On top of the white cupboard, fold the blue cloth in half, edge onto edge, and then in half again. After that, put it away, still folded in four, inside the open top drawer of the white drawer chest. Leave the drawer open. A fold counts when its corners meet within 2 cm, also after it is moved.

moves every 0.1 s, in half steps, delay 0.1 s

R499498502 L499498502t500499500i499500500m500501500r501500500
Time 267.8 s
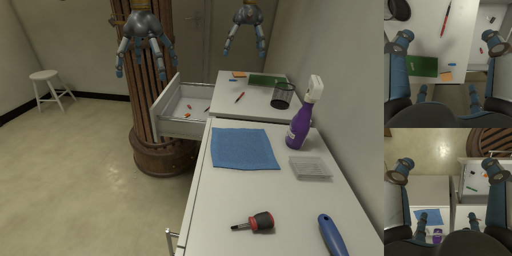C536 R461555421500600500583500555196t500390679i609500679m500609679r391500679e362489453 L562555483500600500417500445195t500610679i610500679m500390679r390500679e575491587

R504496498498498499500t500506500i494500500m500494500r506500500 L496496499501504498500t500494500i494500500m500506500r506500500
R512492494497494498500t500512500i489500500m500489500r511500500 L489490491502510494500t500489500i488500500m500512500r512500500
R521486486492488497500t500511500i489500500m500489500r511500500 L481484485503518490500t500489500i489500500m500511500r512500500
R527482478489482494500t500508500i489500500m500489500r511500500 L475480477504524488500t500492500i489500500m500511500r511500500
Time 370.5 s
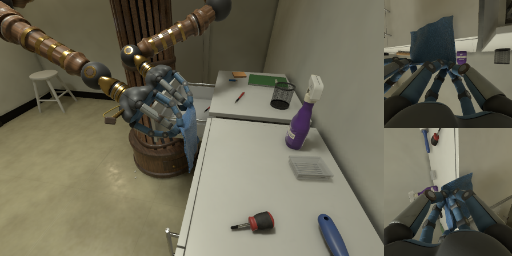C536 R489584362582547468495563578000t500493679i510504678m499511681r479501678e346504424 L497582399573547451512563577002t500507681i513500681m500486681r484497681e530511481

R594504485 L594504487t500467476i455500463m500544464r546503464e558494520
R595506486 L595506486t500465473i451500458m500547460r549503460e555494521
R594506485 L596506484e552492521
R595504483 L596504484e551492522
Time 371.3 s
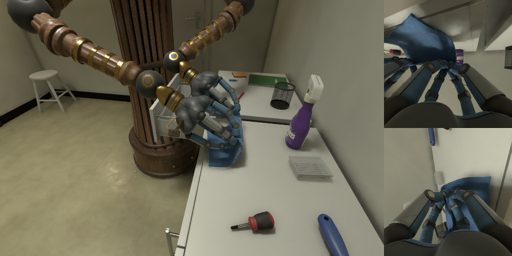C536 R530587354582547468495562578000t500493679i510504678m499510681r479501678e384511412 L538585391574547451512563577001t500507680i512500681m499486681r484497681e555507490

R504514501500502503500 L506516502502500504500
R482514504502502504500 L481514508502500504500
R482508504 L479508507
hold
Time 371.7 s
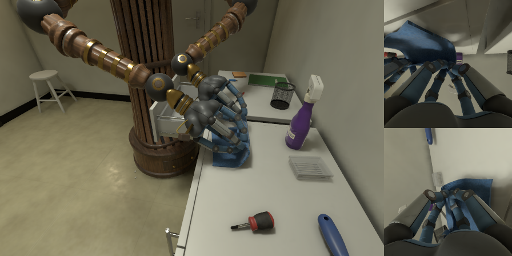C536 R533591353580550468494561579000t500493679i510504678m499510681r479500678e388511412 L541589390572549452510562578001t500507680i512500681m499486681r484497681e557508491

hold
R500498503
hold
L499498504
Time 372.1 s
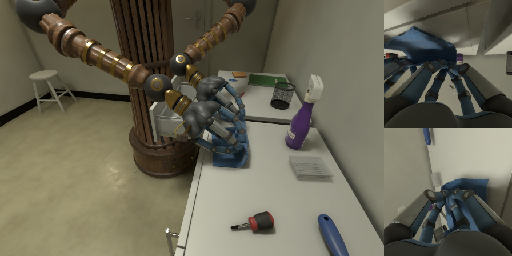C536 R533591353580550468494561579000t500493678i510504678m499510681r479500678e388511412 L541590390572550452510562578001t500507680i512500681m499486681r484497681e556509491

hold
R499498502
hold
hold
hold
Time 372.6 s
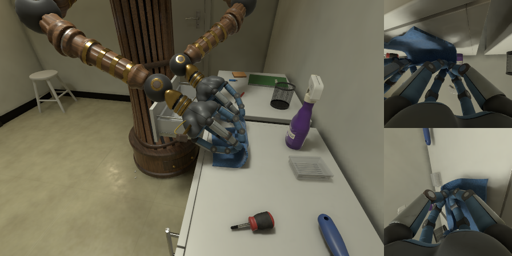C536 R532591353580550468494561579000t500493678i510504678m499510681r479500678e388511412 L540590390572550452510562578001t500507680i512500681m499486681r484497681e556509491

hold
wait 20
R486500499500492503500 L482500501502494501500
R472502493501484506500 L460502496503488505500
R463502489501482508500 L447502494503486505500
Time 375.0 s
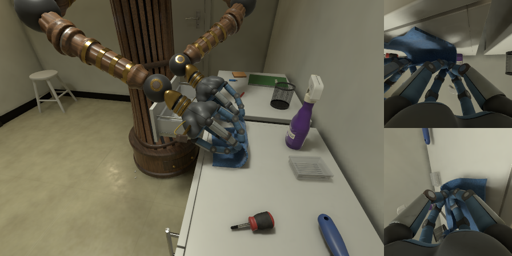C536 R531592353580551470491561579000t500493678i510505678m499511681r479499678e389508411 L539590390573550453508562578001t500507680i512500681m499486681r484497681e554509490

R457504489503482510500 L445504495503484505500e429510470
R459506491503488510500e546422483 L446508498504486508500
R464508497503494510500 L449510500504490508500
R473508502 L462512503503494505500
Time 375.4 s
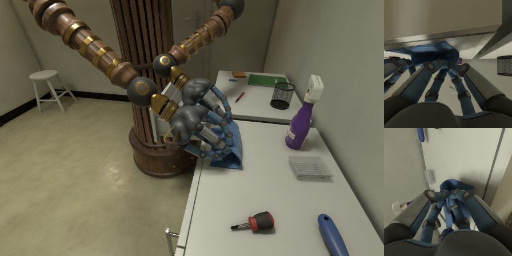C536 R523594351580556480479559578000t500493678i510505678m499511681r479499678e394489406 L527592389574555463496559580001t500507680i512500681m499486681r484497681e541511485

R482506504502498504500 L473510505502498504500
R490504503 L486506504
hold
R500498503499500502500
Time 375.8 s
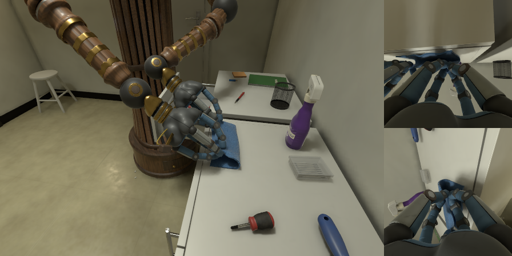C536 R518596351579559482476557578000t500492679i508505677m498511681r479499678e395486405 L521594389574558466493558581001t500507680i512500681m500486681r484497681e535514484

hold
hold
hold
hold
R494498498 L502498497
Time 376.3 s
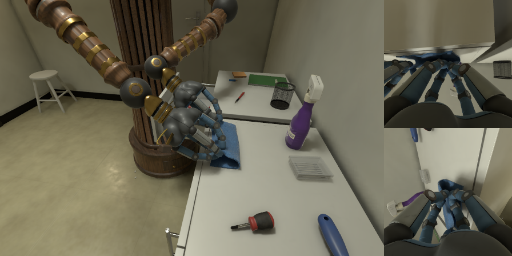C536 R518596351579559481475557578000t500492679i508505677m498511681r479499678e395485405 L521594389574558465493558581001t500507680i512500681m500486681r484497681e536514484

R489498494 L506498492
R491496495 L504498495
hold
R499498504 L500498503
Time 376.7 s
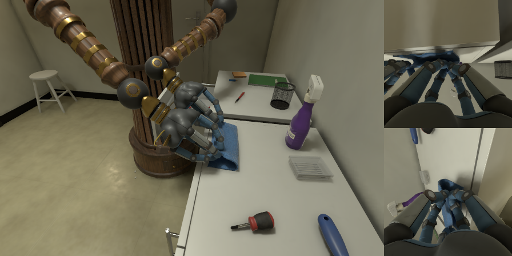C536 R517596349579559481475557578000t500492679i508505677m498511681r479499678e394485405 L521594387574558465492558581001t500507680i512500681m500486681r484497681e535514484

hold
hold
R502498504500510500500t500530477i460496466m502454460r541502469 L501496506500510500500t500466474i452500459r547503461
R501496506500518500500t500515487i476496479m502471477r528502480 L501496506500518500500t500481486i467500474m500533474r534503474
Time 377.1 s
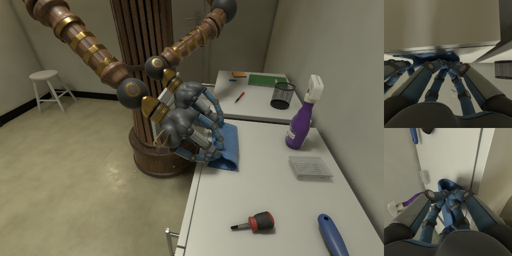C536 R516596350579559481475557578000t500492679i508505677m498510681r479498678e394485405 L521594387574558465493558581001t500507680i512500681m500486681r484497681e535514484

R499494504500514500500t500488498i510496497m502504493r500501495 L502494507500512500500t500505494i497500491m500503491r505503491
R500492500t500468501i531496502m503532499r479502501 L502492507500504500500t500526500i520500498m501481498r484502497
R499494494t500464502i534496503m502532501r475503503 L503494510t500526500i523499499m501477500r481502499
R499496489t500474501i529498503m501531502 L502496517t500523501i523499502m501477503r481501502
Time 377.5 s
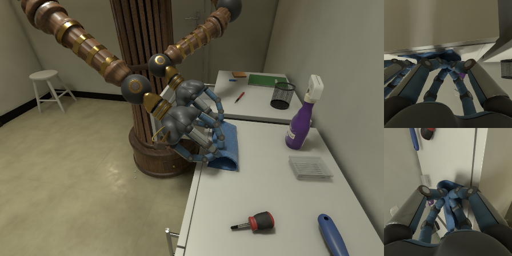C536 R516595349576559474483557580019t500479677i519502675m499517676r474499675e388490407 L521593388570558459500558582012t500516677i516501677m499484676r481500677e540513485

R499496482t500491500i513499501m500514500r491500501 L505496527t500507500i510500501m500490502r491500502
R495494471t500499500i504500501m500505500r498500500 L504496537t500501500i502500501m500498501r498500501e521496509
R496494463r501500500 L507494543
R492492458 L507492549500500500500t500499500m500502500
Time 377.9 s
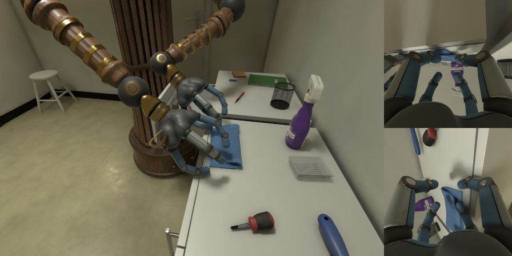C536 R516595344577559475483557580072t500454679i545500679m500545678r455500679e392487406 L522593393570558459500558582053t500536679i536500679m500463679r464500679e545512487

R484490459504504498500 L507490549502504501500
R473488466508510496500 L507482543502508501500
R460488483515518491500 L505468529502516501500
R447488496520524488500 L505458517503526502500e556460519
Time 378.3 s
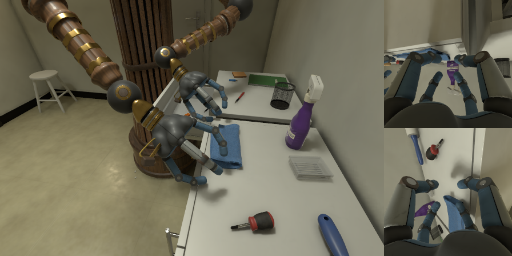C536 R512593335577559474486555583071t500455679i545500679m500545679r455500679e397483405 L524591403568559457502557582050t500535679i535500679m500465679r465500679e554511491

R443488501523526487500e451502504 L505456507503530502500e558452520
R449490503524524489500 L507462501503530502500e553458524
R463492504526522487500 L511474489505530504500e545462523
R472496503527520488500 L513484474505532504500e538466520
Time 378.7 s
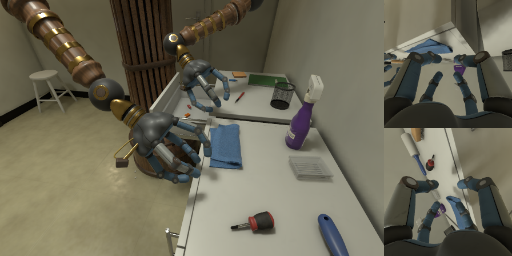C536 R500591334577556469507540591071t500455679i545500679m500545679r455500679e384483406 L524582404556561444519556581050t500535679i535500679m500465679r465500679e567502496

R475500506527518488500 L512490469505532504500e535470520
R473498505527520488500 L512488469503532502500e530466516
R473498505527520488500 L512488469504532501500e529468518
R473498505527518488500e498496499 L512488469506532502500e525470517
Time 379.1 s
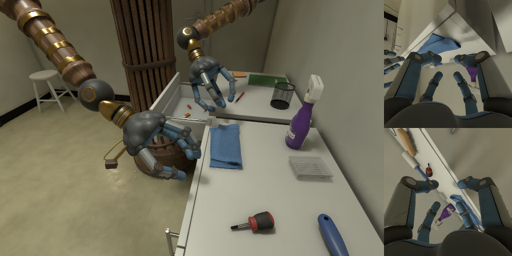C536 R494591334577555469525518595071t500455679i545500679m500545679r455500679e380481407 L526580397540564435537553576050t500535679i535500679m500465679r465500679e575494500

R475498506527518488500e493500502 L512488469505532504500
R475500506527520488500e493500502 L514490470505532504500
R475498506528520487500e494502501 L513488467505532504500
R473498505527520488500e492504501 L515488468505530504500
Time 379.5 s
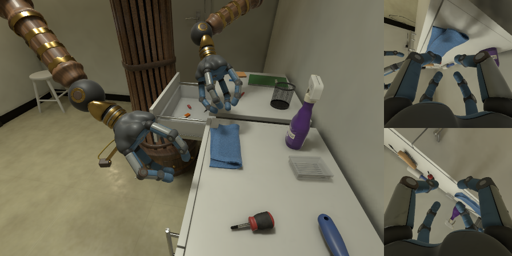C536 R488591335578554469540495591071t500455679i545500679m500545679r455500679e376481408 L528578389523567430554551567050t500535679i535500679m500465679r465500679e580487504

R472498503529520489500e490500503 L514488470503530502500
R473498505527518488500e493500502 L511490470503530502500
R478498505524516489500e496500502 L511490473503526502500
R481498505520514490500e497506500 L509490479503522502500
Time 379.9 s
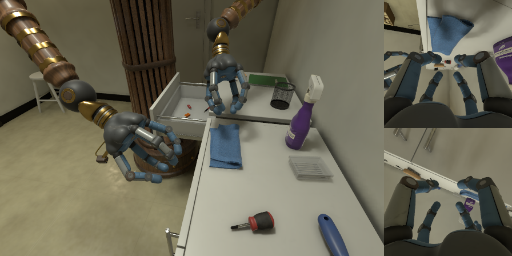C536 R483591335578554469552472581071t500455679i545500679m500545679r455500679e371481409 L530576382506570429568550554050t500535679i535500679m500465679r465500679e583479506

R486498504515510494500e496508502 L507492485503518502500
R491498505511508496500 L506494489502512501500
L504496495
R499496502 L499496502500502500500
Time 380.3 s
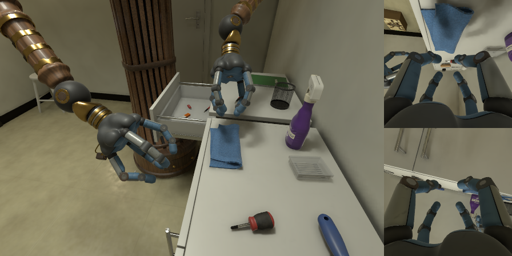C536 R479591335579553468557459571071t500455679i545500679m500545679r455500679e367482410 L531575377496571430574549546050t500535679i535500679m500465679r465500679e582473504

R500496503500500500500
R500498503
Rt500497500i503500500m500503500r497500500
R499500507493496502500t500496500i504500500r496500500 L501502498
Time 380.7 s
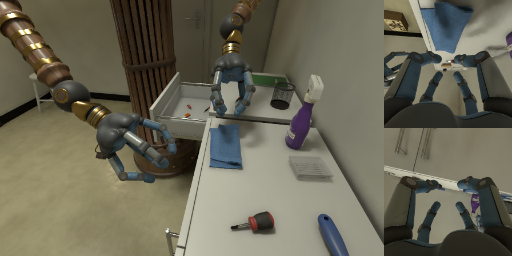C536 R479591335579553468557458571071t500455679i545500679m500545679r455500679e367481410 L531575377495572430574549545050t500535679i535500679m500465679r465500679e582473504

R499500512485490506500t500497500m500503500 L501506493502500501500
R499502514478486508500 L499508492503498500500
R502504517473482509500 L499510489
R501506521470482509500 L497514485503498500500
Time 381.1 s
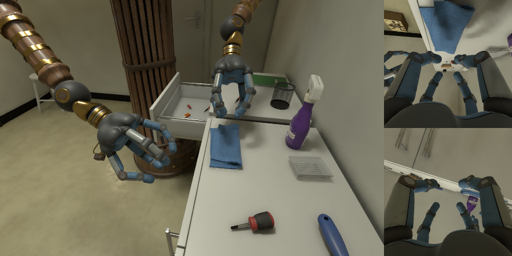C536 R479592337578553468554468578077t500451679i548500679m500548679r452500679e365484411 L531576375495572431574549546050t500535679i535500679m500465679r465500679e580473502

R500504520471482511500 L498516483504498501500
R498504519471482511500 L498516483503498500500
R501506518471482511500 L498516480503498500500
R501506518471482511500 L497518478504498501500
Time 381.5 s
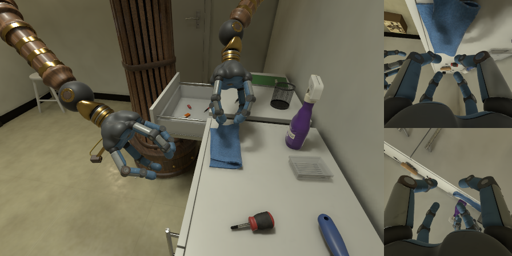C536 R479593340579553468543491590078t500451679i549500679m500548679r452500679e359490414 L530580371496574433573548548050t500535679i535500679m500465679r465500679e575474498

R499506517471482511500 L496518479503498500500
R501504518473482509500 L498518480504498498500
R500504520473482509500 L498518480504496498500
R498504519470482509500 L498516480503498500500
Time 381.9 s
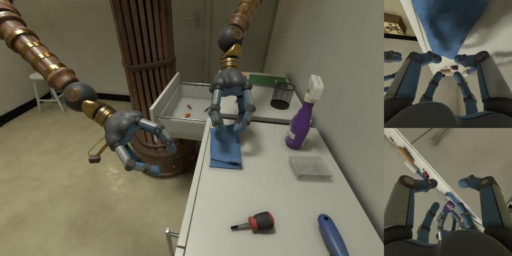C536 R479595344579552467530514594078t500451679i549500679m500548679r452500679e355495417 L529585365497576435573546551050t500535679i535500679m500465679r465500679e569476493

R500504520470480509500 L498516483503498500500
R500506520471482511500 L498514486503498500500e476532486
R501506518471482511500 L497516490503498500500e479536488
R501506518473482509500 L499516494e482532491
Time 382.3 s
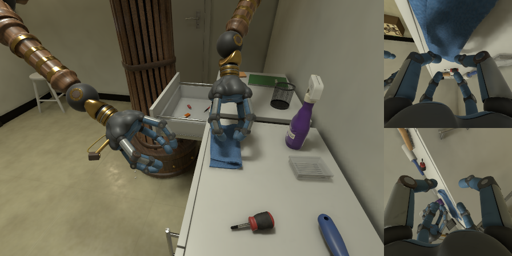C536 R478597347579551467514538592078t500451679i549500679m500548679r452500679e352500420 L529589361498578437572544553050t500535679i535500679m500465679r465500679e563480489

R499504517473482509500 L500514497
R503510522473482509500 L500516500
R506518528476486504500 L502512501
R511530531484492498500 L500512503
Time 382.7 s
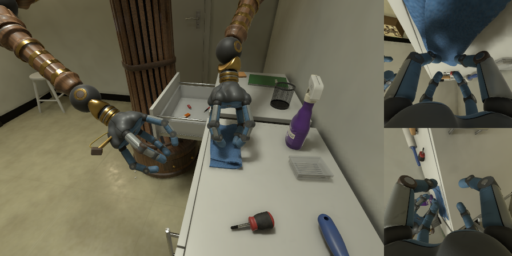C536 R479599351580550468498557582078t500451679i549500679m500548679r452500679e350505422 L529593359499579438572544554050t500535679i535500679m500465679r465500679e561485488

R514538534492498491500 L499510504
R515532530496500489500 L499508504
R510522520498500493500 L499504504
R506510512
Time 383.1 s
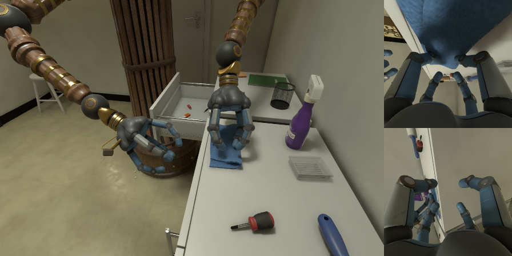C536 R482606357583544467497564577078t500451679i549500679m500549679r452500679e348520430 L529596359499578438572544554050t500535679i535500679m500465679r465500679e560487488

hold
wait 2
L500500503
R500498503
L495502506
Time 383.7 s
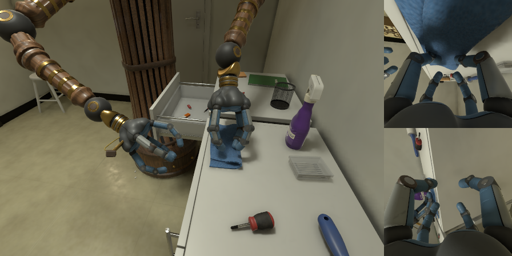C536 R482607359584543466498564577078t500451679i549500679m500549679r452500679e348523432 L529596359499578438572544554050t500535679i535500679m500465679r465500679e560488488

L484502510500504500500
L476502514500506500500
L472502516500508500500t500501501
L469502516500508500500
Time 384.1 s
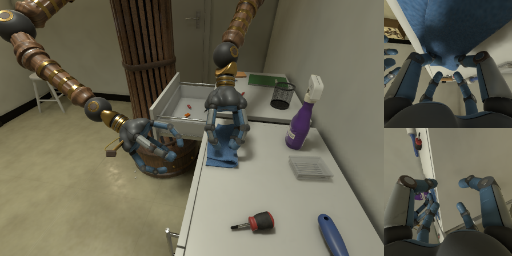C536 R482607359584543466498564577078t500451679i549500679m500549679r452500679e348523432 L525597361497579438574543552049t500534678i534500678m500465679r465500679e560488488

L469502516499508502500
L469504516499508502500i503501501
L471504518500508500500t500502501
L471504518502508501500
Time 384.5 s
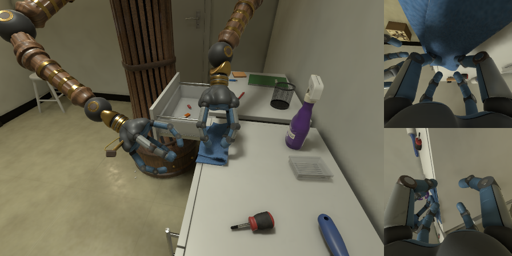C536 R482607359584543466498564577078t500451679i549500679m500549679r452500679e348523432 L519597363494578438577544547048t500533679i533500678m500465679r465500679e561488489

L475504516502506501500t500503501
L483504512500504500500i504501501
Lt500504501
L496502505
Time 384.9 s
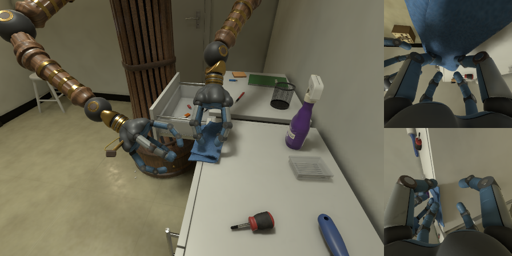C536 R482607359584543466498564577078t500451679i549500679m500549679r452500679e348523432 L514597365492579439579543544048t500533678i534500679m500465679r465500679e561487489

hold
Lt500504502
L499504507500500503500t500504502
L498504509
L497504510500500503500t500505502
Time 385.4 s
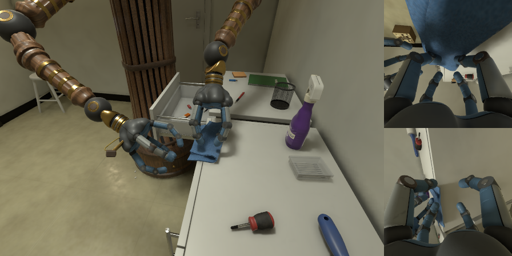C536 R482607359584543466498564577078t500451679i549500679m500549679r452500679e348523432 L514597366491579439578543544049t500534678i535500679m500465679r465500679e561487489

L493504509500498503500
L492504507499496502500
Li502500501
Lt500506502
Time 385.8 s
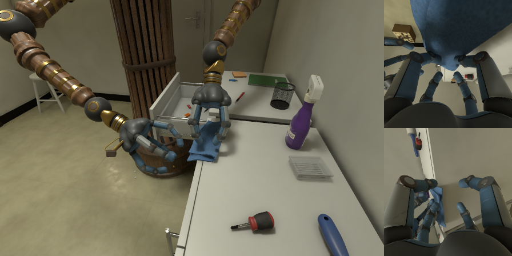C536 R482607359584543466498564577078t500451679i549500679m500549679r452500679e348523432 L513597366492578439577544545049t500534679i536500679m500465679r465500679e562488489

L499504504502500501500
Li501500501
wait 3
Li501500500
L499496504t500512502i506500500m500494500r495500500
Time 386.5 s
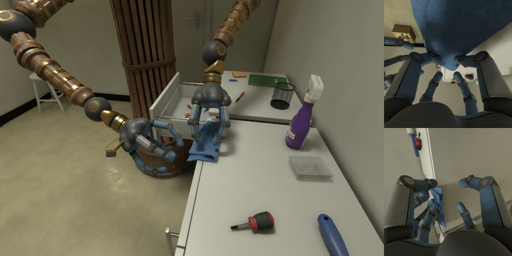C536 R482607359584543466498564577078t500451679i549500679m500549679r452500679e348523432 L513597366492579439578544546049t500534679i536500679m500465679r465500679e561488489

L498480506t500519501i514500500m500489500r489500500
L497464513499496502500t500522501i517500500m500487500r487500500
L495456526497488500500t500517500i509500500r491500500
L488462541493478499500t500502499i502500500e520496513
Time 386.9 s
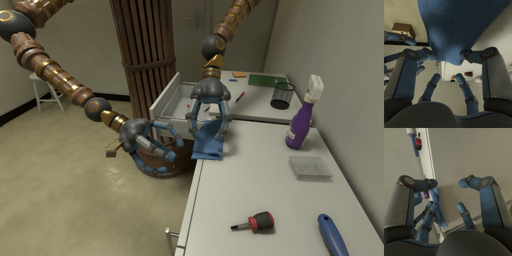C536 R482608359584543467498564577078t500451679i549500679m500549679r452500679e348523432 L512592368493579439576544548081t500555680i549500679m500454679r454500679e563485490

L485474552491472498500t500493499e516512512
L480484558491468498500t500491500e508524509
L480488558491466498500t500494500i499500500
L478488557490466497500
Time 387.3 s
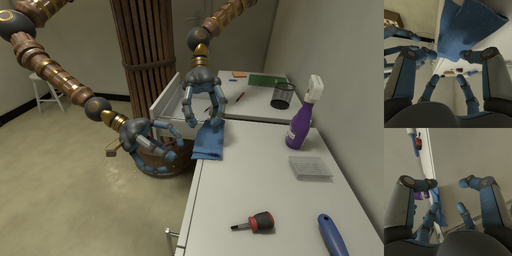C536 R482607359584543466498564577078t500451679i549500679m500549679r452500679e348523432 L509586379508575434565547560079t500550679i549500679m500451679r451500679e568486494

L480486558490466497500
L479486560491466498500e482524491
L479488560491466498500e476520486
L478498551491466495500
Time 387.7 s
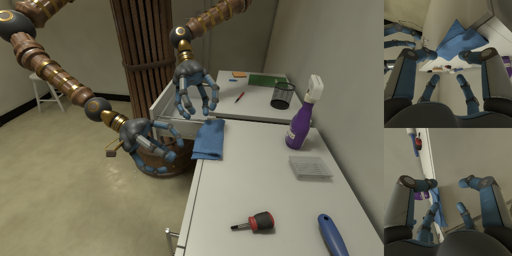C536 R482607359584543467498564577078t500451679i549500679m500549679r452500679e348523432 L506583391525570433548551571078t500549679i549500679m500451679r451500679e567492494

L476510537489468491500
R503498502 L473524525487468490500
R506500502 L472536516487468490500
R512500501 L470540512489468489500e410552469
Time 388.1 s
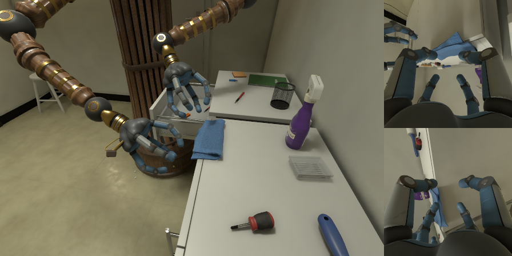C536 R483607359584543466498564577078t500451679i549500679m500549679r452500679e348523431 L501586398544562436533556576078t500549679i549500679m500451679r451500679e557500489

R516500502 L470540512487468487500e404550473
R516498505 L474544510487470487500e401558480
R515498504 L481552505489472489500e403558487
R513498503 L491556498489478489500e411550493
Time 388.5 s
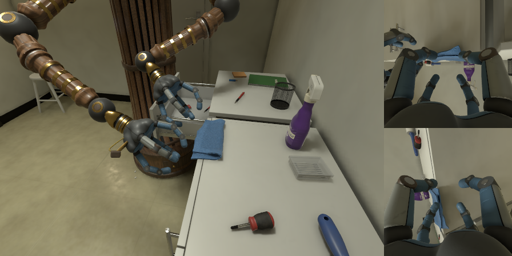C536 R486608359584543467498564577078t500451679i549500679m500549679r452500679e350524431 L496595400564552443519561577078t500549679i549500679m500451679r451500679e538512484

R512500504 L501556493491484488500
R510500503 L506548492495488491500
R508498503 L505538494497492495500
R508498503 L505524497497496498500
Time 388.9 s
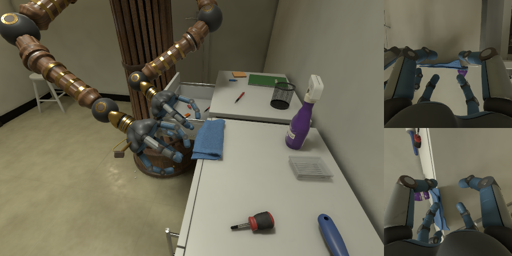C536 R488608359584543466498564577078t500451679i549500679m500549679r452500679e352525430 L496607399574544449514564576078t500549679i549500679m500451679r451500679e521522484

hold
hold
hold
hold
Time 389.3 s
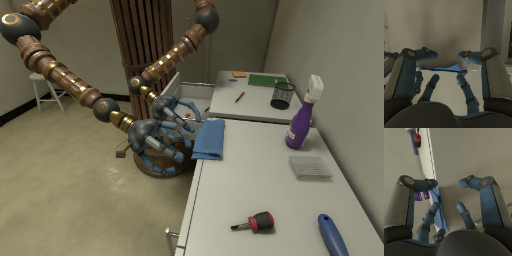C536 R489608359584543466498564577078t500451679i549500679m500549679r452500679e353525430 L497609398575543449514564575078t500549679i549500679m500451679r451500679e518525485

R511496499t500505500i495500500m500495500r505500500 L513498500t500494500i494500500m500505500r505500500
R525496494 L524498499
R532498492t500505500i495500500m500495500r505500500 L532500498t500494500i494500500m500505500r505500500
R533496490t500505500i495500500m500495500r505500500 L534498499t500494500i494500500m500506500r505500500
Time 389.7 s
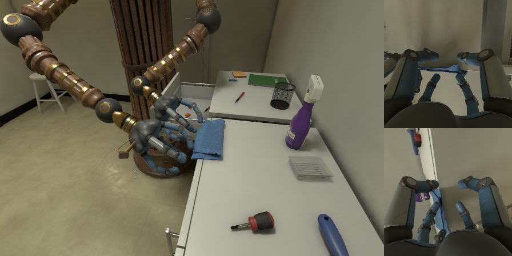C536 R492608358584543467498564577069t500456679i545500679m500544679r456500679e355525429 L500609397575543449514564575068t500543679i544500679m500455679r455500679e520525485

R532492492t500505500i495500500m500495500r505500500 L531494499502500501500t500494500i494500500m500505500r505500500
R528490494t500505500i495500500m500495500r505500500 L528490499t500494500i494500500m500506500r505500500e520488498
R521486496502500504500t500505500i494500500m500495500r505500500 L518484499502500504500t500494500i494500500m500506500r505500500
R516484500501500506500t500505500i495500500m500495500r505500500 L513482500t500494500i494500500m500506500r505500500
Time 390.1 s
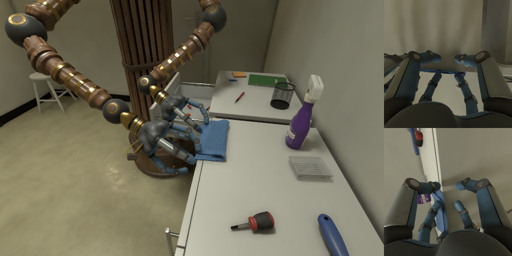C536 R499607355584543467498564577057t500462679i539500679m500539679r461500679e361525426 L507608397574544450514564576054t500536679i537500679m500462679r461500679e525523485

R507488501499502504500t500505500i494500500m500495500r506500500 L507488501500500503500t500494500i494500500m500506500r505500500
Rt500505500i494500500m500495500r506500500 Lt500494500i494500500m500506500r505500500
R500498503500500500500t500505500i494500500m500495500r506500500 Lt500494500i494500500m500506500r505500500
Rt500505500i494500500m500495500r506500500 Lt500494500i494500500m500506500r506500500
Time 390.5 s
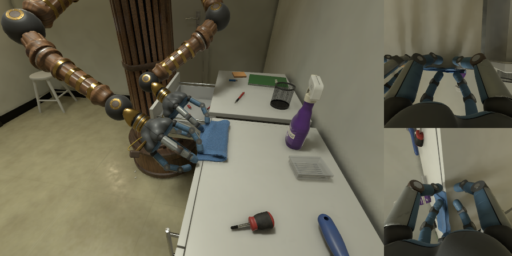C536 R500606355582545466496563577045t500469679i532500679m500533679r468500679e363522423 L508606396574546450513564576039t500528679i530500679m500469679r467500679e529521485

Rt500505500i494500500m500495500r506500500 Lt500494500i494500500m500506500r506500500
Rt500505500i494500500m500495500r506500500 Lt500494499i493500499m500506499r506500499
Rt500505500i494500499m500495500r507500499 Lt500494499i493500499m500506499r506500499
Rt500505500i494500499m500495500r507500499 Lt500494500i494500500m500506500r505500500
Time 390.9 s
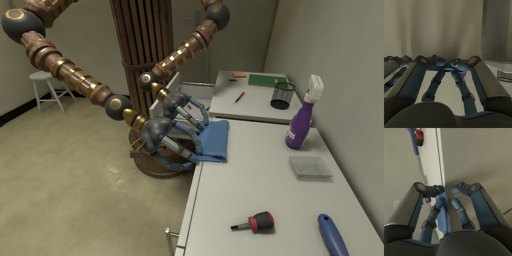C536 R500606355583545467496563577032t500475679i525500679m500527679r473500680e363522423 L508606396574546450513564576024t500520679i522500679m500476679r474500679e529521485

Rt500505500i494500500m500495500r507500499 Li495500500m500505500r505500500
Rt500505500i495500500m500494500r507501499 Lt500495500i495500500m500505500r505500500
Rt500505500i495500500m500494500r508501499 L502498501t500495500i494500500m500506500r506501500
Rt500505500i494500500m500494500r504501499 Lt500495500i494500500m500506500r507501500
